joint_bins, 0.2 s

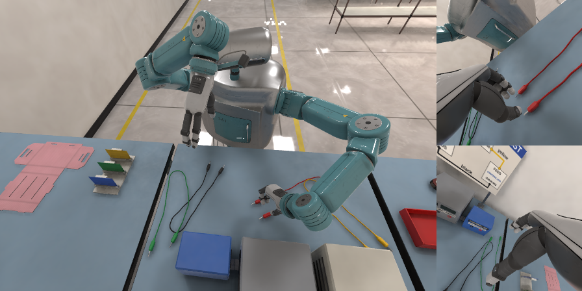R joints 139 -3 -62 70 76 -115 69, 494 45 1189, 0 0 -100, 100 0 0, 96, tips 15 -12 123, 21 106 124, 4 106 125. L joints -43 130 51 86 148 -85 -115, 502 273 901, 10 -10 -99, 69 72 0, 28, tips 15 -25 124, 21 -68 125, 4 -68 125. Torso joints 154. Base. Camera 810 245 1556, -57 -29 -77, -41 91 -4

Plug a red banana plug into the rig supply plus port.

128 128 128 128 128 128 128 255 128 128 128 128 128 128 128 128 128 127 127 127 129 127 129 127 74 128 128 128 128 128 128 128 128 128 128 128 128 128
